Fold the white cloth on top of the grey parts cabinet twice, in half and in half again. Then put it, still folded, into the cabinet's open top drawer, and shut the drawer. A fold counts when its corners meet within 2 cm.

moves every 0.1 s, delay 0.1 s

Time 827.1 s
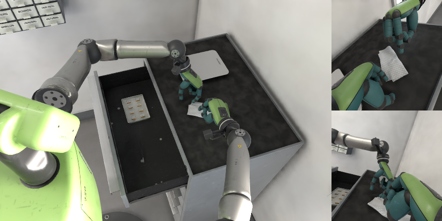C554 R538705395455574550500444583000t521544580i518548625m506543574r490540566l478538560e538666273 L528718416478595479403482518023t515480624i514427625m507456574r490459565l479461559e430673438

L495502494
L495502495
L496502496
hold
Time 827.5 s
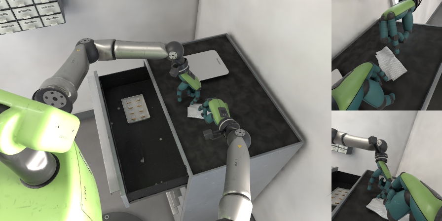C554 R538705395455574550500444583000t521544580i518548625m506543574r490540566l478538560e538666273 L526718414478595479403482518023t515480624i515426626m507456574r490459566l479461559e428672438

L499502499500500501500
hold
hold
R492509500 Li501500500
R485519500
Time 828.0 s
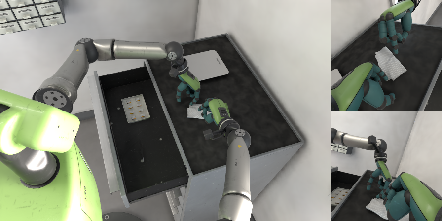C554 R538705395455574550500444583000t521544580i518548625m506543574r490540566l478538560e538666273 L526718413478595479403482518024t515480624i515426626m507456574r490459566l479461559e428672438

R484526498
R487527497 L499502499
R491523499
R496516501
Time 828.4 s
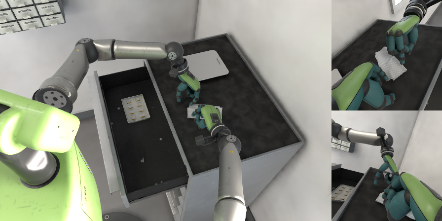C554 R532715394455574550500444583000t521544580i518548625m506543574r490540566l478538560e537672271 L526718413478595479403482518023t515480624i516427626m507456574r490459565l479461559e428672438

R499508501 L499502499i499500499
L498502498
L496502496
L496502494
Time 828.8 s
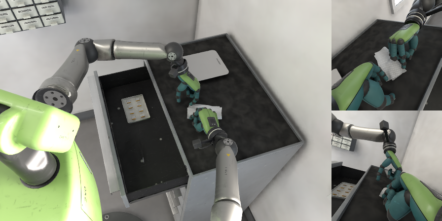C554 R531719394455574550500444583000t521544580i518548625m506543574r490540566l478538560e536675272 L525718413478595479403481518023t515480624i515427625m507456574r490459566l479461559e428672438

L496501493i500499501
Ri499500500 L495501494
L495501494
L496501495
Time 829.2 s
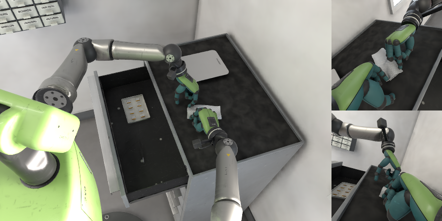C554 R531719394455574550500444583000t521544580i517548625m506543574r490540566l478538560e536675272 L523718410478595479403482518023t515480624i515427625m507456574r490459566l479461559e426672439

L498501497
hold
hold
hold
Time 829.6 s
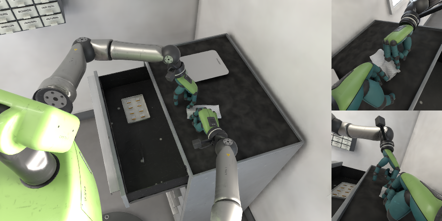C554 R531719394455574550500444583000t521544580i517548625m506543574r490540566l478538560e536675272 L523718409478595479403481518023t515480624i515427625m507456574r490459566l479461559e426672439

hold
Li500499500
L500500499
L499495498500498500500
R500500500 L499489498499495500500i500499501
R500496500 L499490500498489500500
R501491501 L499495500497484500500i500501500
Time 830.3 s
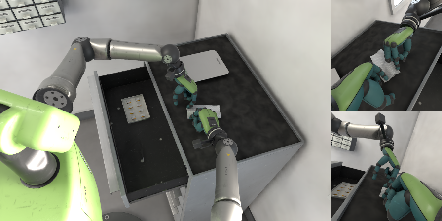C554 R531719394455574550500444583000t521544580i517548625m506543574r490540566l478538560e536675272 L522716408478595478403481515024t515480624i515426626m507456574r490459566l479461559e425671439

R502487504 L499497500497482499500
R504484507 L499498500497482499500
R506485509 L498498500497482499500
R507490509 L498498499497482499500
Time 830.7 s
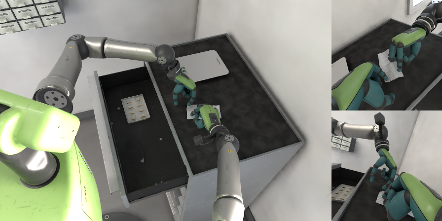C554 R532714396455574550500444583000t521544580i517548625m506543574r490540566l478538560e537672273 L522714408486594469402482490023t515480624i515427626m507456574r490459566l479461559e420669439

R505495505 L498497499497481499500
R501498502 L498498499496482499500
L497498499496482499500
R500500500 L497497498497482499500
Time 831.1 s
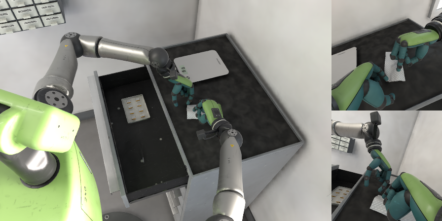C554 R534711398455574550500444583000t521544580i517548625m506543574r490540566l478538560e536670276 L522713408497592462408483464023t515480624i515427626m507456574r490459565l479461559e415666440

L497497498497482500500
L498498498497483500500
L499499499498489499500
hold
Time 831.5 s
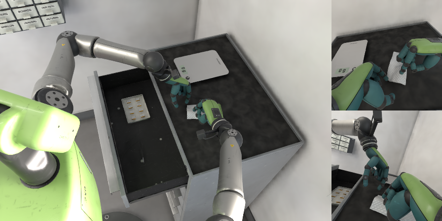C554 R534711398455574550500444583000t521544580i517548625m506543574r490540566l478538560e536670276 L521712408509590458421481442023t515480624i515427626m507456574r490459565l479461559e413665440

hold
L500500500
R500501499 L501500500500499501500t500498501i500504500
R502505493 L504502501500493500500t500492501i500509500
R503511488 L508503502500487499500t500489500i501513500e509503500
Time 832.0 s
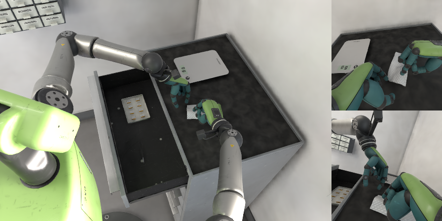C554 R534711398455574550500444583000t521544580i517548625m506543574r490540566l478538560e536670276 L521712408511590458423481439022t515479624i515428626m507456574r490459566l479461559e413665440

R502514490 L509504501500485500500t500488500i500506500
R501515495 L509503503500484500500t500495500i501506500
R500513498 L509504503499484499500t500496500i500503500
R500510500 L509504502500485499500t500497499i501506499
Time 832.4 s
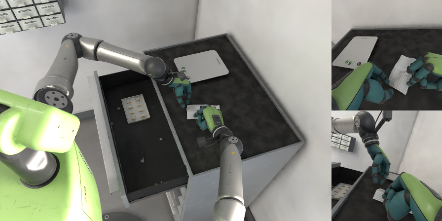C554 R535717394455574550500444583000t521544580i517548625m506543574r490540566l478538560e537674273 L525713409520590461438481424005t515467625i516438626m507456574r490459566l479461559e418668440

R500506500 L508508501500487500500t500492497i501509497m500500498r500500498l500499498
L507511501500490500500t500499500i499500500m499500500r500500501l500500501
L504512501500494500500i499497501l500500501
L501512500
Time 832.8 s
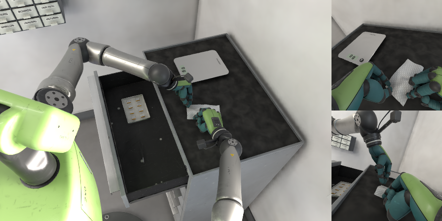C554 R535719394455574550500444583000t521544580i517548625m506543574r490540566l478538560e536675273 L528716410529589466454481413000t515462623i516446624m506456573r490459565l478461558e423672439

Ri500499500 L500508499i500498500m500500501
L500503499
hold
Li499497501
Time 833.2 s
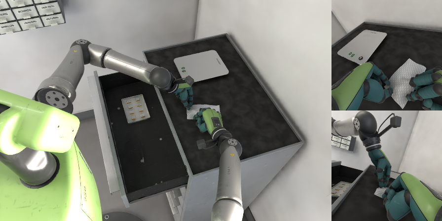C554 R535719394455574550500444583000t521544580i517548625m506543574r490540566l478538560e536675273 L529719410529589466456482412000t515465625i516443625m506456575r490459566l478461560e423674438

hold
L500502499497500502500i499496501
L500502499495500503500
L500502498i499496501
L499502495
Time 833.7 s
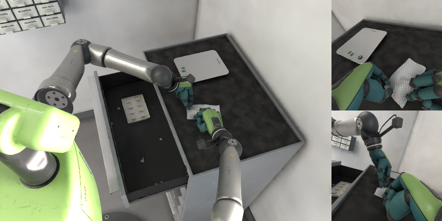C554 R535719394455574550500444583000t521544580i517549625m506543574r490540566l478538560e536675273 L529719410528589463457477413001t515465625i516442625m506456575r490459566l478461560e424674438

Ri500498499 L499502494499501501500i499496501
L500503494
L500503495i499497501
Ri500497499 L499503494
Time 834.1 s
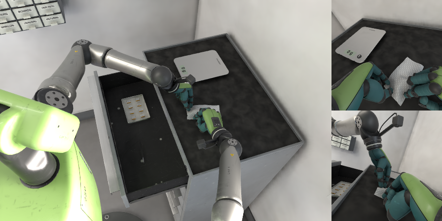C554 R535719394455574550500444583000t521544580i517548624m506543574r490540566l478538560e536675273 L529719408527589462456476413001t515465625i516442625m506456575r490459566l478461560e424674438

Ri501496499
Ri501497499
Ri500498499
hold
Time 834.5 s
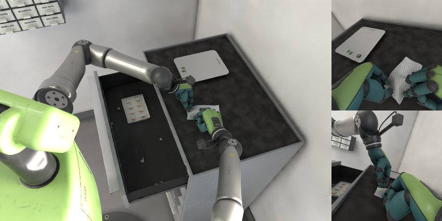C554 R535719394455574550500444583000t521544580i518546624m506543574r490540566l478538560e536675273 L529719407527589462456477413002t515465625i516441626m506456575r490459566l478461560e425674438

hold
L501504500495500503500
L502503501491500505500
L503503501492501504500
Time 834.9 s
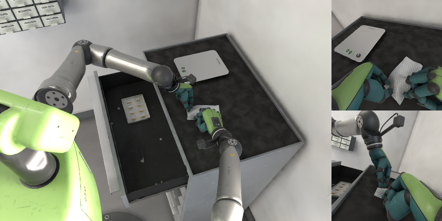C554 R535719394455574550500444583000t521544580i518546624m506543574r490540566l478538560e536675273 L529719408525587459457472414001t515465625i516442625m506456575r490459566l478461560e425674438

Ri500501500 L504503500495501503500
L505502500497500502500
L505502500
L504502499i499494501
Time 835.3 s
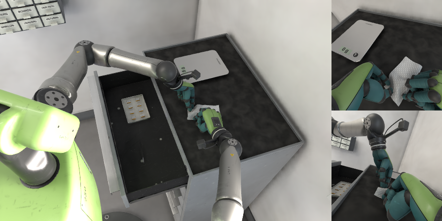C554 R535719394455574550500444583000t521544580i518546624m506543574r490540566l478538560e536675273 L530719408522585453458465416000t515465625i516443625m506456575r490459566l478461560e427675438

L503502499
Ri499502501 L502502500
Li499494502
hold
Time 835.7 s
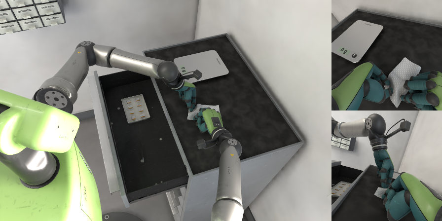C554 R535719394455574550500444583000t521544580i517546624m506543574r490540566l478538560e536675273 L531719408522585453458465416001t515465625i516443625m506456575r490459566l478461560e428675438

Ri499502501 Li499493502
hold
L497502499502501499500
L495502498504501498500i499492502
L492503498506500497500
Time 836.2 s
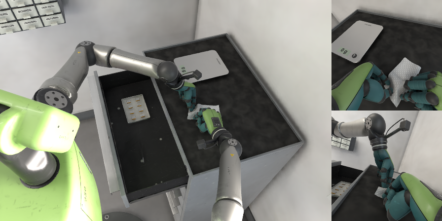C554 R535719394455574550500444583000t521544580i517549625m506543574r490540566l478538560e536675273 L531719407523586454458466416001t515465625i516442626m506456575r490459566l478461560e427675438

L491504497509500496500i498494501
L493505497512500495500
L496505497513500494500
Ri500499500 L497504497512500495500
